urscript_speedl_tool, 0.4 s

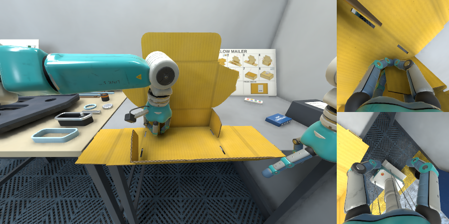R 312 233 151, 20 98 -1, -7 0 -100, 124, tips 0 -41 122, 45 0 123, 0 97 107, -98 0 106. L -42 253 326, -11 97 19, -99 -13 4, 2, tips 0 7 124, 6 0 122, 0 -8 123, -7 0 120. Base. Head 0 29. Camera 1089, 0 48 88, 100 0 0

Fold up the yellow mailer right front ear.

speedl(in_tool([-0.008, -0.081, -0.044, -0.03, -0.02, 0.10]), a=5) # right
rq_move(4) # right
set_thumb([0.000, 0.000, 0.000]) # right
set_index([0.000, 0.000, 0.000]) # right
set_middle([0.000, 0.000, 0.000]) # right
set_ring([0.000, 0.000, 0.000]) # right
speedl(in_tool([0.000, 0.000, 0.000, 0.00, 0.00, 0.00]), a=5) # left
rq_move(255) # left
set_thumb([0.000, 0.000, 0.000]) # left
set_index([0.000, 0.000, 0.000]) # left
set_middle([0.000, 0.000, 0.000]) # left
set_ring([0.000, 0.000, 0.000]) # left
set_base([0.000, 0.000, 0.000])
set_head([0.00, 0.00])
